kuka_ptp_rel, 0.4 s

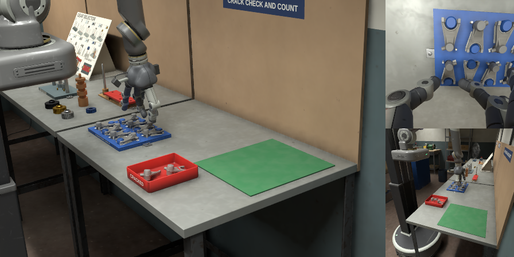R joints -19 48 8 123 -63 8 -10, 462 202 88, 10 4 -99, -4 100 4, 34, tips 0 -30 176, 30 110 168, 0 27 178, -30 108 169. Torso joints 944. Base. Camera -252 -1370 652, 46 82 -34, 86 -50 -5

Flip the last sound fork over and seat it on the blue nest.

PTP_REL {A1 9.03, A2 -10.43, A3 10.19, A4 7.24, A5 3.99, A6 7.26, A7 -8.28}
GRIP(60.5)
SET_thumb({thumb_x 0.0, thumb_y -9.7, thumb_z -0.1})
SET_index({index_x 0.0, index_y 8.3, index_z -6.5})
SET_middle({middle_x 0.0, middle_y 9.9, middle_z 0.0})
SET_ring({ring_x 0.0, ring_y 11.4, ring_z -8.9})
